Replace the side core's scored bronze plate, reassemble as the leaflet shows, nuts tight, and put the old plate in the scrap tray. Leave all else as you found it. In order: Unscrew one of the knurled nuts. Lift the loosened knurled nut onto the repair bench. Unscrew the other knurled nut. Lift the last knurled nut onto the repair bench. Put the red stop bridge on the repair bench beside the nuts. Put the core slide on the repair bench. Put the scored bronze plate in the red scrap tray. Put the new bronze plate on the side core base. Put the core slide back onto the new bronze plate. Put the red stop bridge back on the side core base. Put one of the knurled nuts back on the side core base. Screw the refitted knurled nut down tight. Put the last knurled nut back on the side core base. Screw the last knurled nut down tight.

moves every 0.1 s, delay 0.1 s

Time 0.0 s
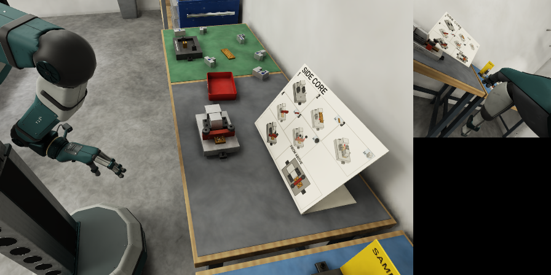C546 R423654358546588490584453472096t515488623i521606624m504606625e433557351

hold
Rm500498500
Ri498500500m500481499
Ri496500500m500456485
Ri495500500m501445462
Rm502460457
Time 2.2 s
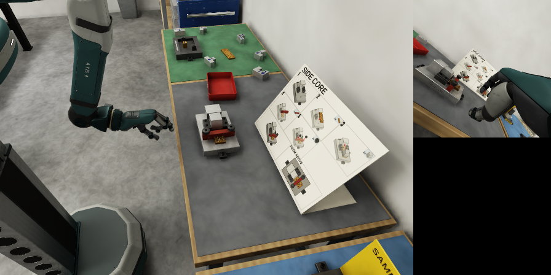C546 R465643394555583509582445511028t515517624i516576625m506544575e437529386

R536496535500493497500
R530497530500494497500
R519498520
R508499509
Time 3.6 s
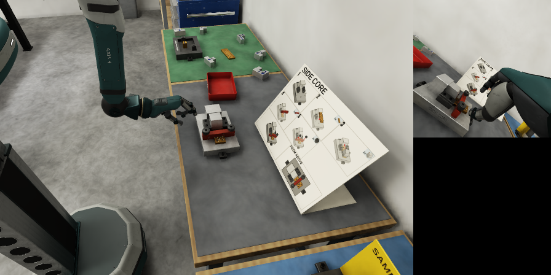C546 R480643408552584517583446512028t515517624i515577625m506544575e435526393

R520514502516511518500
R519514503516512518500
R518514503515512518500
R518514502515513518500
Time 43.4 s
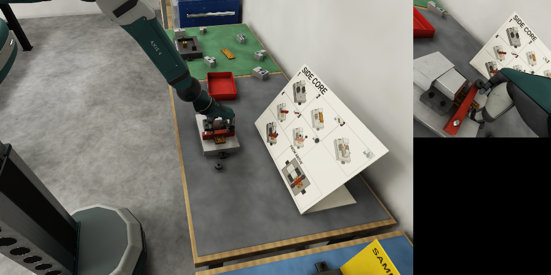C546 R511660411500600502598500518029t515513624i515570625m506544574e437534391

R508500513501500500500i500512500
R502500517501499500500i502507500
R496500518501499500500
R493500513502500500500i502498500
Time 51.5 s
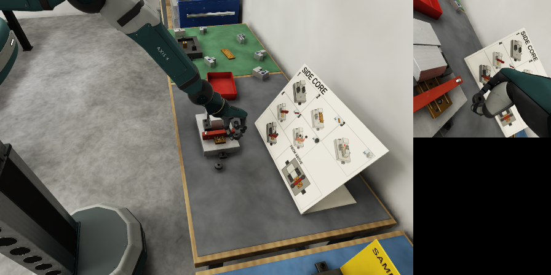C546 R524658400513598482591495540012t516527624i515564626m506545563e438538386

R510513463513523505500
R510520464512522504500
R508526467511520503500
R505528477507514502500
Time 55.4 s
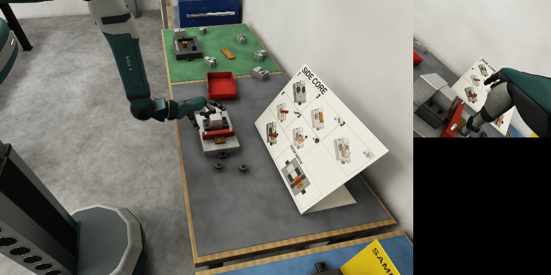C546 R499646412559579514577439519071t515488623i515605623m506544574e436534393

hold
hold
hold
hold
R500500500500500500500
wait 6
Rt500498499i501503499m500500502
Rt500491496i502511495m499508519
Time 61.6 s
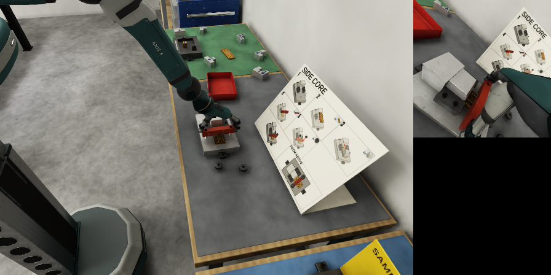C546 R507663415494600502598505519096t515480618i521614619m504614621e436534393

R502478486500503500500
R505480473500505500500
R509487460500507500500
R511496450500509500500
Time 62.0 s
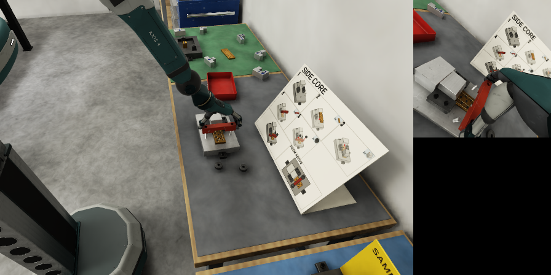C546 R508655410495600503599505515096t516479618i521613619m504613621e436527390

R511503447500510500500
R511509447500509500500
R511514448500509500500t499535507i500475506
R510520451500508500500
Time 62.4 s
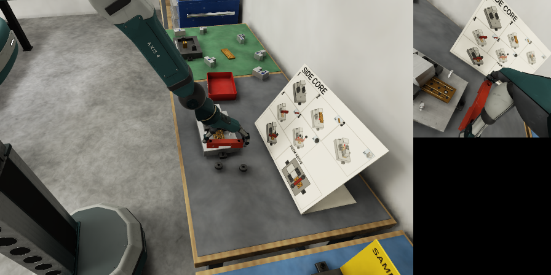C546 R512656389495600504600505502096t516479618i521613619m504613621e438529379

R508526456500507500500
R506529465500506500500
R504528478
R502524490
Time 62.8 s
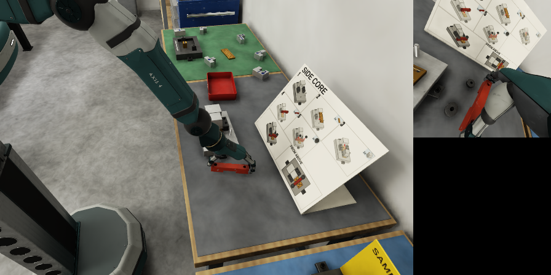C546 R516667372494600504599506491096t515479618i522613619m504613621e438541370

R500517496500500499500
R500509498
R500503499500500499500
hold
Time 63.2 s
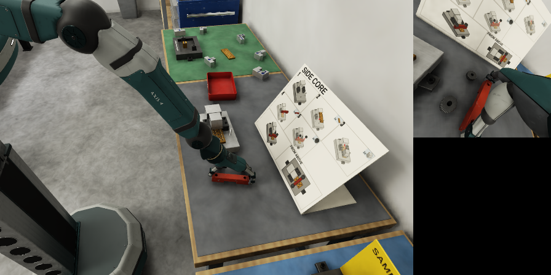C546 R517675369495600504599505490096t515479618i522613619m504613621e438551369

hold
R499501500t501522506i499485504m500492501
Rt500503501i500498501m500499500
Rt500498499i500502499m500502499
R500500500t501496498i500503498m500503498
Rt501493495i500507495m500508494
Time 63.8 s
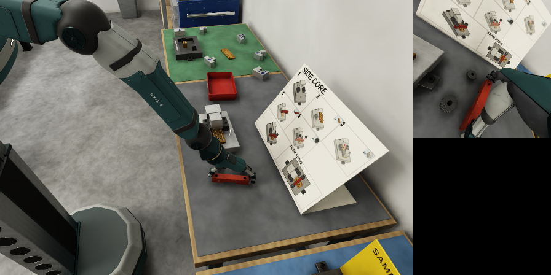C546 R517675369495600504599505490096t515478618i522615618m504615621e437551369

Rt500491493i500511491m500510492
Rt498494494i500507494
Rt500498497i500503498m500503497
Rt501500500
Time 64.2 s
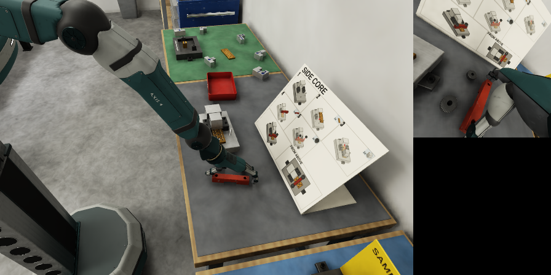C546 R517675369495600504599505490096t515468611i522625611m504625613e437551369

Rt501501501
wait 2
R500484500t500505504i500491507m500492507
R499468502t500511508i500488509m500489509
R497457508500498497500i500487509m500488509
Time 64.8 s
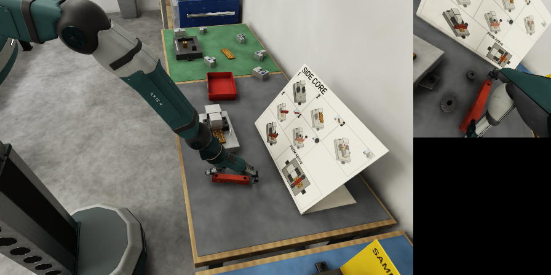C546 R517673369495600504599505490096t515470612i522623613m504623614e438548369

R493457515499497495500t500508504i500487507m500487507
R490461524499495492500t500504502i500487506m500487505
R487468533499494489500t500504502i500488504m500487503
R484477540500492486500t500505503i500490502m500489501
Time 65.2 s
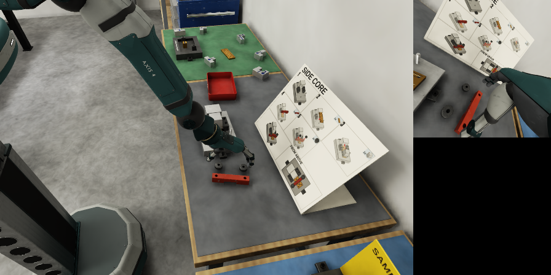C546 R515656375503600503600497494096t515481619i522606624m504607625e438529372

R482483544500491485500t500507503i500487500m500489499
R482489546500491485500t500512504i500489500m500489500
R482493547501490484500t500512503i500490500m500488500
R482496547501490484500t500509501i500496500m500495500
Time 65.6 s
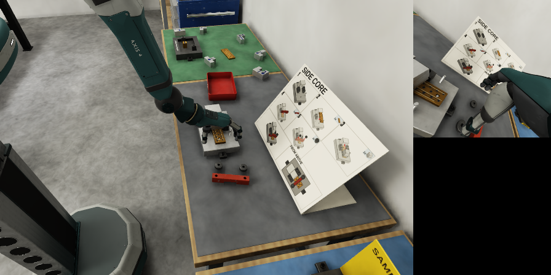C546 R508648392523597504597476506087t515489623i521590626m504592625e436521381

R481497547502490484500t500512500i500496500m500495500
R481499547503490483500t500510500
R481499547503490484500t500511500
R485500544503491489500i500493499m500496499
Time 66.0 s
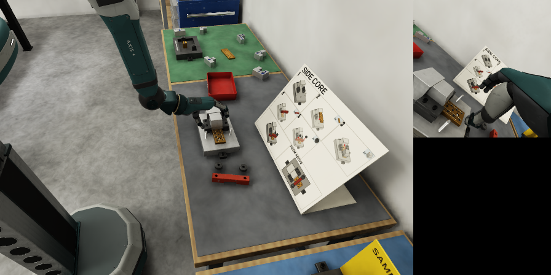C546 R501645411545589511587454518065t515504625i521584626m504584625e436526392

R490502539503493495500t500502500i500499500m500500499
R499506526501497506500t500507500i500496500m500498500
R508509514499500516500t500501500i500503500m500502501
R512509507498502522500
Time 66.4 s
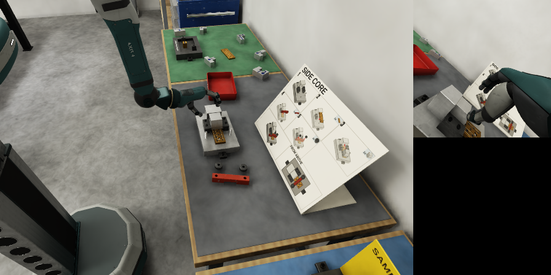C546 R498646426549586518582448525056t515510625i521581626m504582625e434529400

R512509505498503523500m500501500
R512510504497504523500
R512511504497504522500
R511514503497503519500
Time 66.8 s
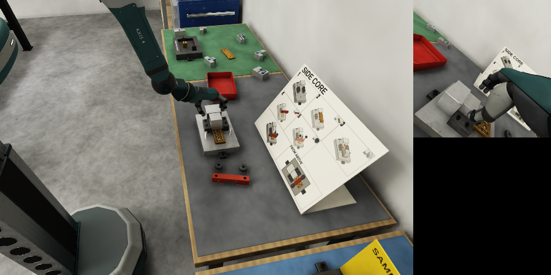C546 R502651428520597514595477522057t515511625i521583625m504583625e433525400

R509517502497503515500
R505517501499502509500
R502515500
R500510500
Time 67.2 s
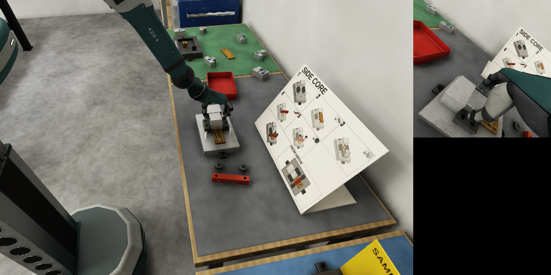C546 R505659429498599510598500518057t515511625i521583625m504583625e434532400

hold
R499500499500500500500
hold
R500500500t500505500i500495500m500495500
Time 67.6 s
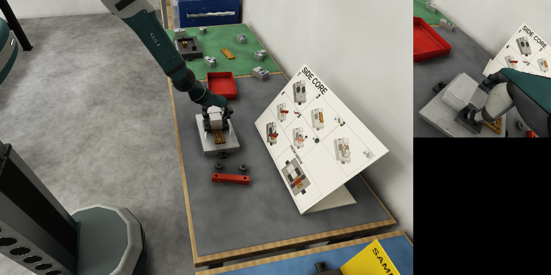C546 R505660429498599510598500518057t515511625i521583625m504583625e434533400

hold
Ri500495500m500495500
Rt500504500i500495500m500495500
Rt500504500i500495500m500495500
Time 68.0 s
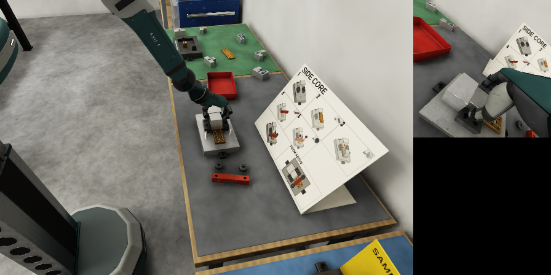C546 R505660429498599510598500518048t515515625i521578625m504578625e434533400

Rt500504500i500495500m500495500
Rt500504500i500495500m500499500
Rt500507499m500498499
Rt501521495i499487497m500493498
Rt503534489i499478494m500488496
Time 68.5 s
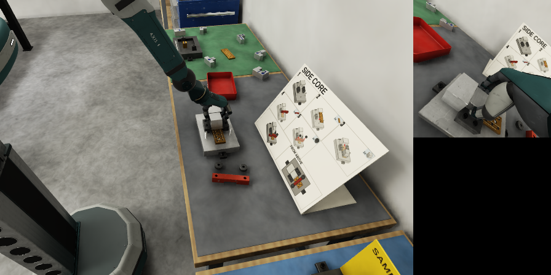C546 R505660429498599510598500518039t515519625i521574626m504574625e434533400

R500500498t503537487i499476493m500486496
R502499491499500500500t504538486i499474491m500484495
R503499483498500500500
R504500479497500499500
R504500478497500499500i499474492
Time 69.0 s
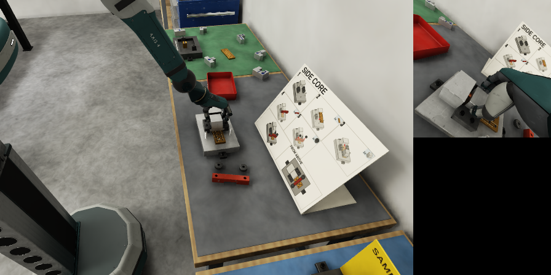C546 R505660426498600509598500519037t516521624i521573625m504573625e434533399

R504499478497500500500
R504499478497500500500
R504494480
R503487482498500499500
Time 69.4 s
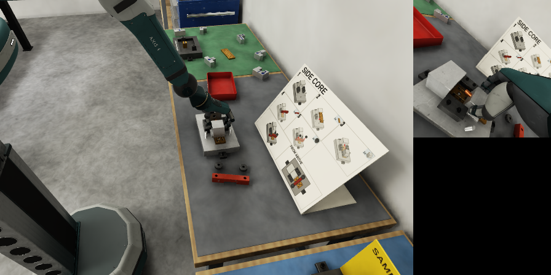C546 R507660417499600505598500519037t517520624i520573625m504573625e436532394

R503476478499502499500
R503467471500505500500t501538486
R503472459500507500500
R504484448500509500500
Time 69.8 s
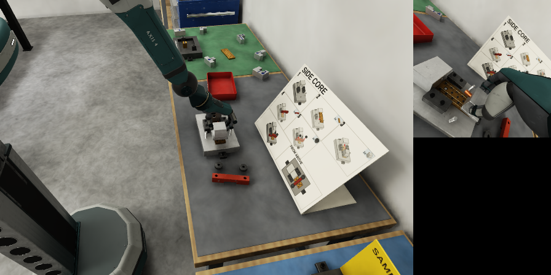C546 R508653408500600503599500515037t517520625i520573625m504573625e436525390

R504495443500510500500
R504499442500510500500
R503502441500510500500
R503505442500510500500
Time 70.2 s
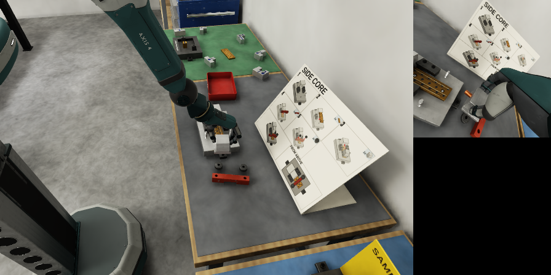C546 R510650386500600503600500501037t515520624i520573625m504573625e437521378

R504509442500510500500
R503514444500509500500
R503520447499509500500
R502525452500508500500
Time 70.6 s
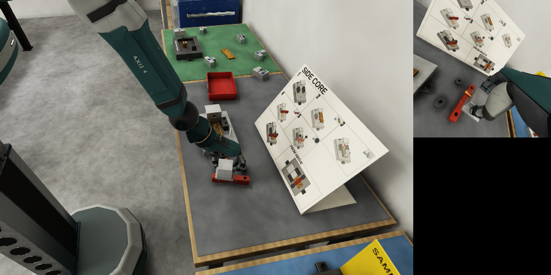C546 R511655363500600503599500487037t515520624i520573625m504573625e437526366

R501528465500506500500
R500527479
R500521491499501499500
R499513496
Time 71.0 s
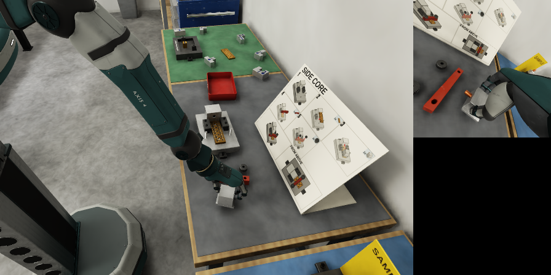C546 R512667349500600503598501478037t515520624i520573625m504573625e437539358

R499504499
hold
hold
R500501500t501529491i500480495m501489497
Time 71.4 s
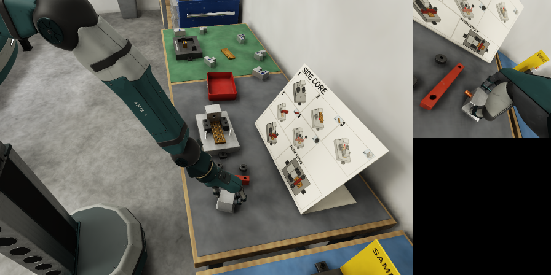C546 R512670348501600503598500478037t515520624i520573625m504573625e437543358

Rt500510498i500493499m500496499
Rt500499500i500501500m500501500
R499501499t500497500i500503500m500503500
Rt500496500i500505500m500505500
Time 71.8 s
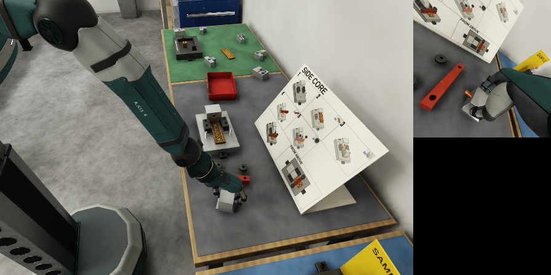C546 R512670348501600503598500478040t514519624i521573625m504574626e437543358

Rt501485499i500516499m500515499
Rt501488500i500513500m500511500
Rt500493500i500506500m500506500
R500498500t500499500
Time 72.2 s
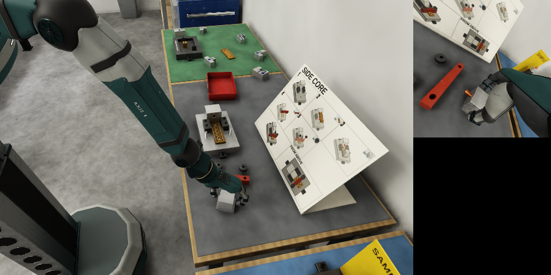C546 R512671348501600503598500478065t515507624i521587625m504586625e437543358

R500488500t500502500
R500479500
R500483500
hold
